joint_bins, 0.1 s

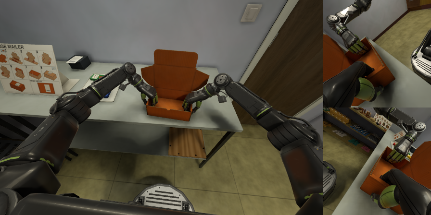R joints 64 31 -63 70 102 -76 -56, 521 -106 851, -12 6 -99, 4 100 6, 5, tips 18 37 124, 21 58 125, 4 57 125, -12 57 121, -28 59 109. L joints 69 25 -66 55 104 -83 -74, 547 123 850, -7 -1 -100, 16 99 -2, 5, tips 18 -38 123, 21 -59 125, 4 -58 125, -13 -57 122, -27 -56 109. Torso joints 384. Base. Head 6 49. Camera 100 8 1350, 66 7 -75, 10 -99 0

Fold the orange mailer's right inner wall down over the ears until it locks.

129 127 129 124 127 129 124 0 128 126 128 128 129 128 128 128 128 128 128 128 128 128 128 131 123 128 117 128 126 123 0 128 129 129 128 128 128 128 128 128 128 128 128 128 128 128 128 128 128 128 128 128
